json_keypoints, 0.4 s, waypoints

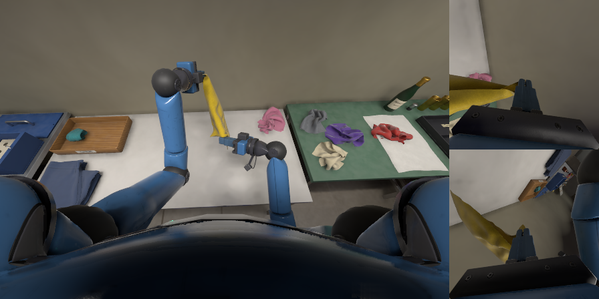R 454 4 323, 42 85 -31, -69 52 51, 2. L 654 91 494, 85 -28 -44, 47 3 88, 2. Base. Head 0 60. Camera 100 -8 861, 50 0 -87, 0 -100 -1
{"right": {"points": [403.6, -98.6, 359.6, 461.5, -1.8, 317.2, 446.5, 9.6, 328.3]}, "left": {"points": [551.4, 124.5, 547.4, 658.6, 91.0, 503.8, 648.4, 90.4, 484.6]}, "base": [0.0, 0.0, 0.000], "head": [0.001, 1.048]}

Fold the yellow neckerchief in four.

{"right": {"points": [396.4, -82.9, 361.3, 455.0, 13.2, 318.1, 438.9, 25.5, 329.9]}, "left": {"points": [545.4, 141.6, 548.0, 652.6, 108.0, 504.5, 643.1, 107.3, 486.5]}, "base": [-0.5, 1.2, 0.000]}
